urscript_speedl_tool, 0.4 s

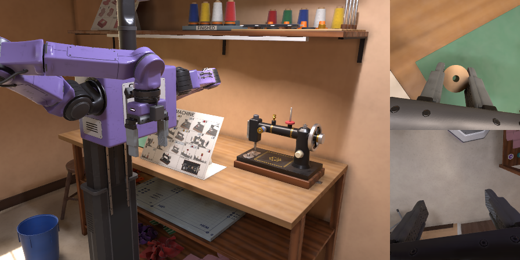R -121 291 815, 0 100 0, 63 0 78, 94. L -252 532 1825, -53 85 -3, -12 -5 99, 35. Base. Camera 1445, 0 29 96, 100 -1 0

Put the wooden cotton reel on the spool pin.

speedl(in_tool([0.000, 0.000, 0.000, 0.00, 0.00, 0.00]), a=5) # right
rq_move(0) # right
speedl(in_tool([-0.092, 0.103, -0.242, -0.33, 0.03, 0.21]), a=5) # left
rq_move(187) # left
set_base([0.000, 0.000, 0.000])
